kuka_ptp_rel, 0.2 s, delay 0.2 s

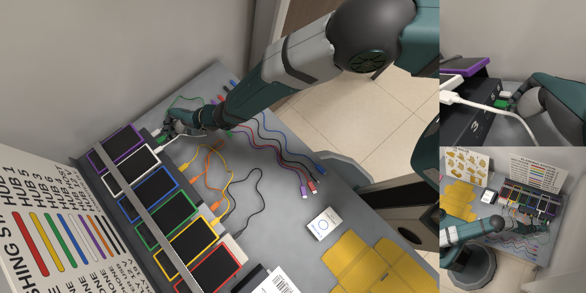R joints -40 84 70 -30 61, 590 490 37, 5 73 -69, 100 -8 -1, 0, tips 14 39 124, 16 57 126, 6 44 71. Torso joints 814. Base. Camera 258 502 719, 27 -16 -95, -64 -77 -5

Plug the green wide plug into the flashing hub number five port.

PTP_REL {A1 0.25, A2 -0.04, A3 0.13, A4 -0.09, A5 -0.13}
GRIP(4.3)
SET_thumb({thumb_x 0.2, thumb_y -4.8, thumb_z 0.8})
SET_index({index_x -0.9, index_y 5.7, index_z 0.8})
SET_base({forward 0.0, left 0.0, turn_left 0.05})
